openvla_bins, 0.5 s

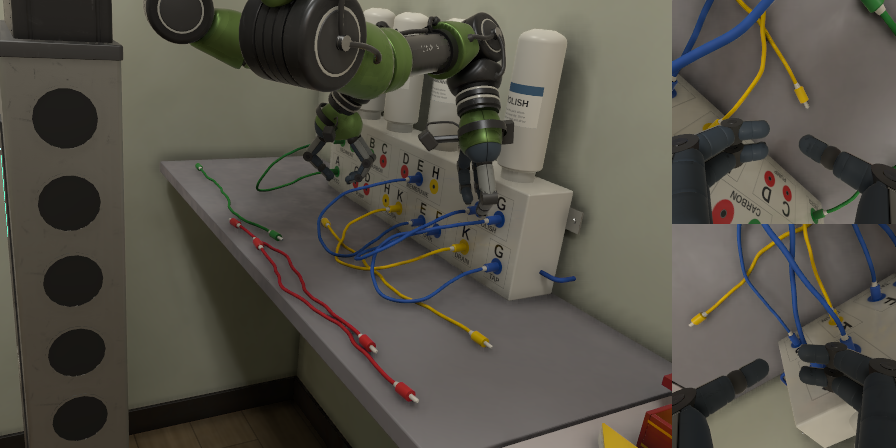R 211 -22 971, 9 88 47, -2 -47 88, 26, tips 0 -22 129, 12 21 130, -12 21 131. L 9 -83 1262, 4 92 39, -95 -9 31, 26, tips 0 22 129, 12 -21 130, -12 -21 131. Base. Camera 436, 9 -94 -34

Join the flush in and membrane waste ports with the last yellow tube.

125 147 108 146 185 154 53 128 128 128 128 128 128 128 128 128 124 131 124 129 102 108 54 128 128 128 128 128 128 128 128 128 128 128 128
